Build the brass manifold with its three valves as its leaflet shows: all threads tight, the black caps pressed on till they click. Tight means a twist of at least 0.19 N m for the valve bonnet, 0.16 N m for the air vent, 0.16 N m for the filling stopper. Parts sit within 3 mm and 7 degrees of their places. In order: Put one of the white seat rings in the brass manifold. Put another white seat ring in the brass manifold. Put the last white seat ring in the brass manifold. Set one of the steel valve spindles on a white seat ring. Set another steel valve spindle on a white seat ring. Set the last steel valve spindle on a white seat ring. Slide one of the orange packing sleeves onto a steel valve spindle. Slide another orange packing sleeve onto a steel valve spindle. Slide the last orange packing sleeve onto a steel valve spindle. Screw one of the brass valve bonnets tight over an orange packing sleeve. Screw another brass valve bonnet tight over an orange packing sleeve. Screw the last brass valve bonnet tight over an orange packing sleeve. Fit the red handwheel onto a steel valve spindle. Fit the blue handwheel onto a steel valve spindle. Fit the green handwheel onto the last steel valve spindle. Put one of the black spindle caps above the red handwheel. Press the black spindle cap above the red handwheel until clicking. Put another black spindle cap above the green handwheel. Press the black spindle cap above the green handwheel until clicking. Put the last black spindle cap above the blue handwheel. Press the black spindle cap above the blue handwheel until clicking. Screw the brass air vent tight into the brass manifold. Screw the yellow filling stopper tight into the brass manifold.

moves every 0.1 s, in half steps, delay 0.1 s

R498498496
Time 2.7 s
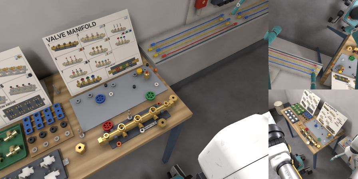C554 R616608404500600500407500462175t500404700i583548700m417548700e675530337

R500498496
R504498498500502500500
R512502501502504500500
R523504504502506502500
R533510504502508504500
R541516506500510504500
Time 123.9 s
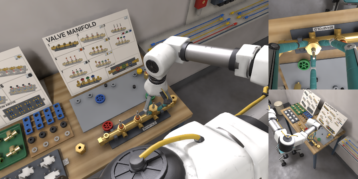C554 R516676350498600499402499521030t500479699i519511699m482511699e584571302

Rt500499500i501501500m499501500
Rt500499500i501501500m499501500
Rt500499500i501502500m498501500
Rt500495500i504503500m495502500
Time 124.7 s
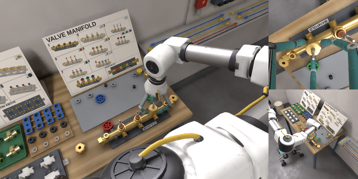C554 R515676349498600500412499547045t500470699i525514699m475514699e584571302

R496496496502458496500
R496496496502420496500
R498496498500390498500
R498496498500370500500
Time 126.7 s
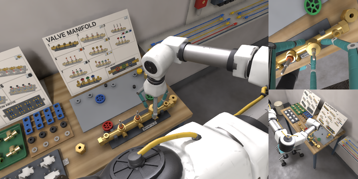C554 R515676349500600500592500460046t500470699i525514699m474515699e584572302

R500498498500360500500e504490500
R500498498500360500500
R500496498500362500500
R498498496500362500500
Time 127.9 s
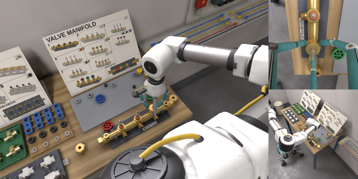C554 R515676349500600500497500600037t500475699i521512699m478513699e584572302

Rt500499500i501500500m503498500
Rt500503499i495497499m505497499
Rt500511497i485491495m514492495
Rt500515496i481489494m518490494
Rt500513496i483490494m518490494
R498498496t500513496i483490494
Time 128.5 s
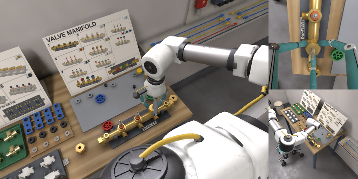C554 R515676349500600500495500600031t500478698i518511699m480512699e584572302

Ri482489493m518489493
R498498496t500513496m519488493
Rt500514496i481489493
Ri480489493m520488493
hold
R498498496500508500500t500515495i479488492m521487492
R498498496500544500500m522487492
R498498496500588500500t500516495i478487491
R498498496500622500500m523486491
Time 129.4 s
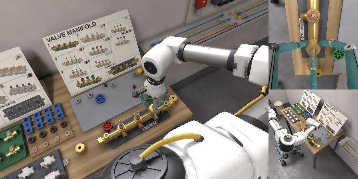C554 R515676349500600500506500600030t500479698i518511699m480512699e584572302

R498498496500638500500
R498498496500644500500t500517495i475486490m525484490
R498498496500646500500
R498498496500646500500
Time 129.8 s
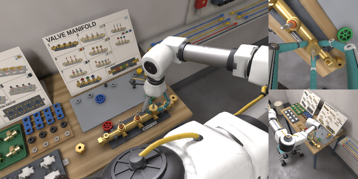C554 R515676349500600500572500569030t500479698i518511699m481512699e584572302

R498498496500646500500
R497498494500648500500
R497496494500648500500
R497496494500648500500
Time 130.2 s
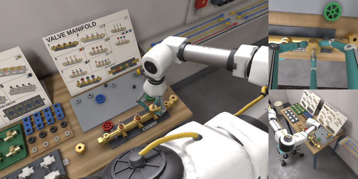C554 R515676350500600500600500496030t500479698i518511699m481512699e584572302

R497498494500646500500
R495496494500646500500
R495496494500646500500e500492502
R495496494500646500500
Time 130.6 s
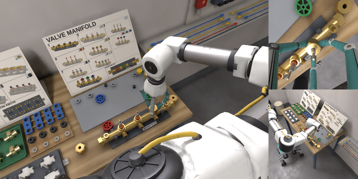C554 R516676349500600500566500425030t500479698i519510699m482512699e584572302

R496496496500646500500i473488489m522484490
R496496496500646500500
R496496496500648500500
R496496496500648500500
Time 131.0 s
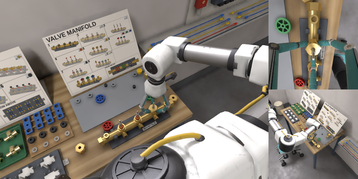C554 R516676349500600500492500400030t500478698i518510699m481511699e584572302

R496496496500646500500
R496496496502646500500
R496496496502646500500
R496496496500646500500
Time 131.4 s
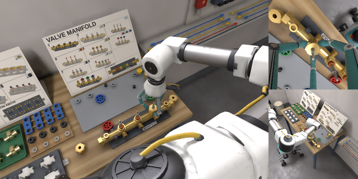C554 R516676349500600500423500437030t500478698i518510699m481510699e584572302

R496496496500646500500
R496496498500648500500t500519494i474488490m524486490
R496496498500640500500t500514496i481491493m519490493
R496496498500604500500t500505499i493497498m506496498
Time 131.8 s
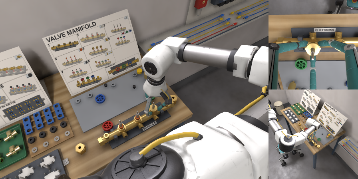C554 R515676349500600500401500512030t500478698i518510699m481510699e584572302

R498496498500562500500t500499500i501500500m499500500
R498496498500528500500t500499500i501501500
Rt500499500i501501500m499501500
Rt500499500i501502500m498501500
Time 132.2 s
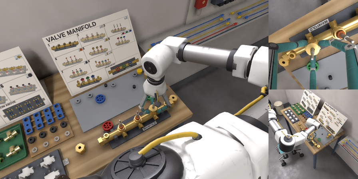C554 R515676349500600500411500546035t500475699i520511699m479511699e584572302

Rt500496500i505503500m496502500
Rt500495500m496503500
Ri504502500
Rt500499500
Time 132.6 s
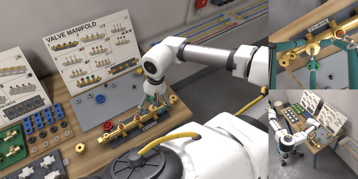C554 R515676349500600500412500547045t500471699i524514699m475514699e584572302

Ri501501500
hold
R500496498
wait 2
R500498498500490500500
R500500496500474500500
R500500496500438500500
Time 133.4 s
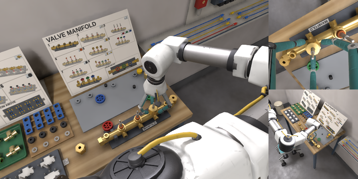C554 R515676349500600500411500545046t500470699i525515699m474515699e584572302

R500500496500402500500
R498498498500378500500
R498498498500366500500
R498498496500362500500
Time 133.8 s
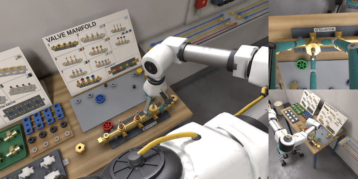C554 R515676349500600500400500495046t500470699i525515699m474515699e584572302

R500498496500360500500
R500498496500360500500
R498498498500360500500
R498498498500362500500
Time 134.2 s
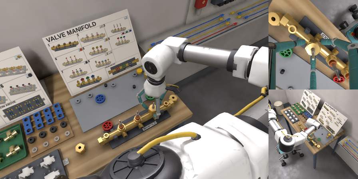C554 R516676349500600500431500427046t500470699i525515699m474515699e584573302

R498496498500362500500e504490500
R498496496500360500500
R498496496500360500500
R498498496500360500500
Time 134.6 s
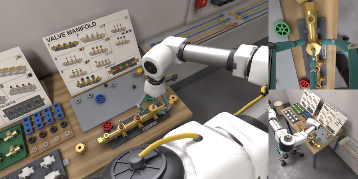C554 R515676349500600500501500400046t500470699i525515699m474515699e584572302

R500498496500360500500
R500498498500360502500
R500498498500360500500
R498498498500360500500
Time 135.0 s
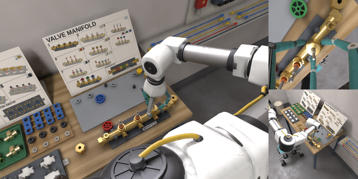C554 R515676349500600500570500429046t500470699i525515699m474515699e584572302

R498498498500360500500
R498496496500360500500
R500496496500362500500
R500496496500362500500
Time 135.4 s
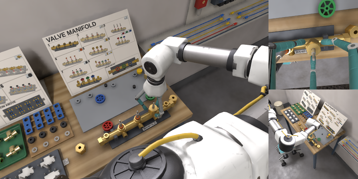C554 R515676349500600500600500498046t500470699i525515699m474515699e584572302

R498498498500362500500
R498498498500360500500
R498498498500360500500
R500498496500360500500
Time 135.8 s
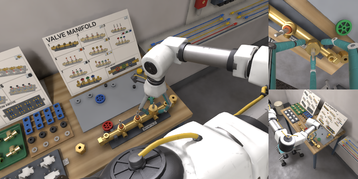C554 R515676349500600500574500568046t500470699i525515699m474515699e584572302

R500498496500364500500t500502500i499499500m502499500
R498498496500386500500t500504500i497498500m504498500
R498496498500412500500
R498496498500446500500t500504501i497498501m503498501
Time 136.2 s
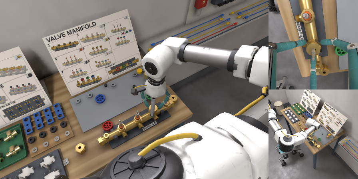C554 R516676349500600500512500599041t500473699i523514699m477513699e584572302

Rt500504501i497498501m503498501
Rt500504500i496498500m504498500
Rt500506500i495497500m505497500
Rt500501500i495497500m501500500
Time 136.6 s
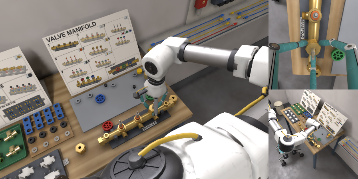C554 R515676349500600500495500600034t500477700i520512700m479512700e584572302

Rt500508498i491494497m510495497
R498498498500524500500t500515495i482489493m519489493
R498498496500566500500t500516494i481489492m520488492
R498498496500606500500
R498498496500632500500t500515495e502494500
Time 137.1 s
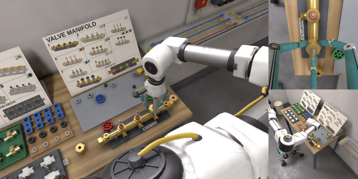C554 R515676349500600500506500600031t500478699i519510700m481511700e584572302

R498496496500642500500
R498496498500646500500t500514496i481490493m518488493
R498496498500646500500
R500496496500646500500
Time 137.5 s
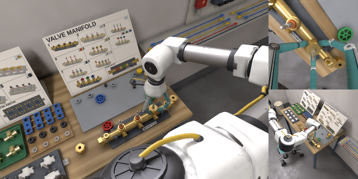C554 R515676349500600500572500569031t500479699i519511699m481512699e584572302

R500496496500646500500
R500496496500648500500
R498496496500648500500
R498496496500648500500
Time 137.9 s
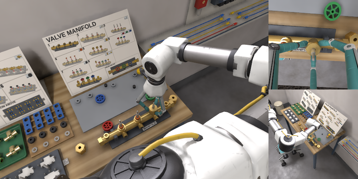C554 R515676349500600500600500496031t500479699i519511699m481511699e584572302

R498496496500646500500
R498496496500646500500t500515495i479490492m519486492
R498496496500646500500t500517495i476489491m521485492
R498496496500646500500t500519494i474487490m524483490
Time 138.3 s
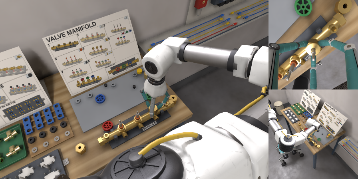C554 R516676349500600500566500425031t500479699i519511699m481511699e584572302

R498496496500646500500t500521493i473486489m525483489
R498496496500646500500
R498496496500648498500
R498496496500648498500e502492502
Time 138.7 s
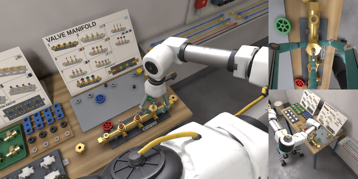C554 R516676349500600500492500400030t500479699i519511699m481511699e584572302

R498496496500646500500t500517495i477489491m521485491
R498494496502646500500t500515496i480490493m519487493
R498494496502646500500t500514496i481491493m518488493
R498496496500648500500
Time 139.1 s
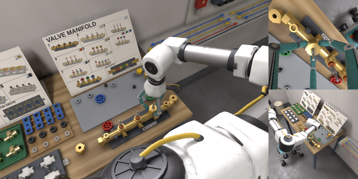C554 R516676349500600500423500437030t500478699i518511699m481511699e584572302

R498496498500648500500
R498496498500646500500
R498494498500624500500t500507498i490495497m509494497
R498494498500582500500t500499500i499500500m500500501
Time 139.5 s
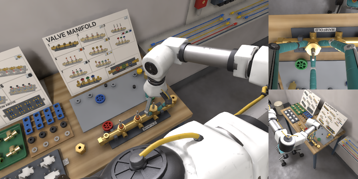C554 R516677349500600500401500512031t500478699i518511699m481511699e584572302

R498494498500544500500i501501500m499500500
Rt500499500i501501500m499501500
Rt500499500i501501500m498501500
Rt500498500i502501500m498501500
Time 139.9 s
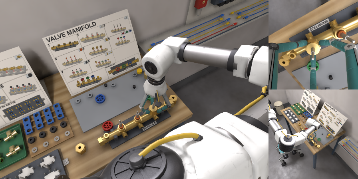C554 R515676349500600500411500547035t500476699i521512700m479512700e584572302

Rt500494500i505503500m495503500
Rt500495500
Rt500497500
R500498496500498500500
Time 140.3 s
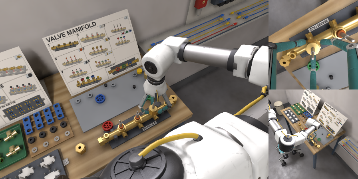C554 R515676349500600500412500547046t500470699i525514700m475514700e584572302

R500500496500488500500
R500500496500472500500
R498500496500438500500
R498498498500402500500
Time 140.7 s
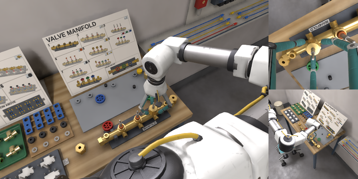C554 R516676349500600500409500542047t500470699i526515700m474515700e584572302

R498498498500376500500
R498498498500362500500
R498498496500358500500
R498498496502356500500
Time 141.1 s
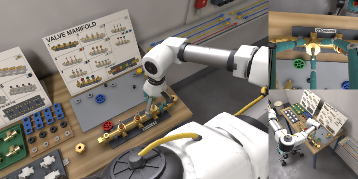C554 R515676349500600500401500485047t500470699i526515700m474515700e584572302

R500496496502356500500
R500496498500356500500
R500496498500358500500
R498498498500358500500
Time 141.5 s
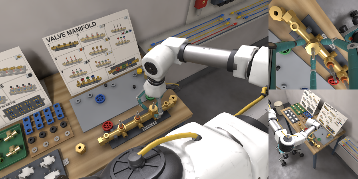C554 R516676349500600500442500419047t500470699i526515700m474515700e584572302

R498498496500358500500
R498498496500356500500
R498498496500356500500
R498498498500356500500
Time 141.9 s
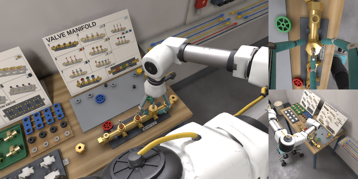C554 R515676349500600500516500401047t500470699i526515700m474515700e584572302

R500498498500356500500e502488502
R500496498500356500500
R500496498500356500500
R498496496500358500500
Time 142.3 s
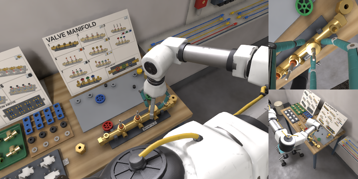C554 R515676349500600500582500442047t500470699i526515700m474515700e584572303

R498498496500358500500
R498498496500362500500t500503500i497498500m503498500
R500498496500382500500t500505500i495497500m505497500
R500498498500410500500t500505500i495497500m505497500
